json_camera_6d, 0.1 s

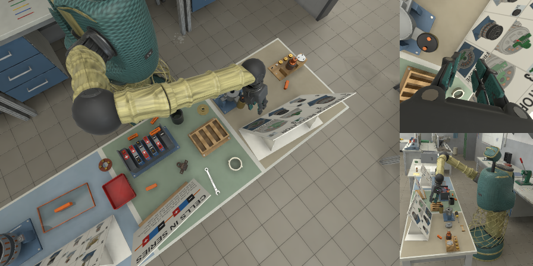R 252 -119 840, 33 37 87, 73 49 -49, 36. Base. Camera 960, 1 -30 -95
{"arm": {"position": [0.252, -0.119, 0.840], "rotation": [0.603, -0.790, 0.111, 0.726, 0.485, -0.487], "gripper": 0.036}, "base": [0.000, 0.000, 0.000]}

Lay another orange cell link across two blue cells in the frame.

{"arm": {"position": [0.296, -0.125, 0.848], "rotation": [0.580, -0.808, 0.106, 0.736, 0.463, -0.494], "gripper": 0.036}, "base": [0.000, 0.000, 0.000]}
